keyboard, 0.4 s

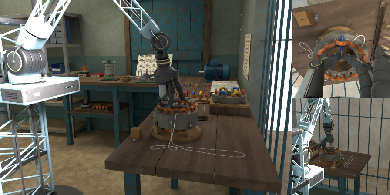R 96 274 1058, 13 99 1, 49 -7 87, 0, tips 0 -11 175, 30 108 170, 0 11 178, -30 96 176. Base. Camera 406, -1 22 98, 100 3 0

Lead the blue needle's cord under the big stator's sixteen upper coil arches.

> a17 r4 w10 k3 l5 thumb 0 -1 1 middle 0 2 1 ring 0 -2 1
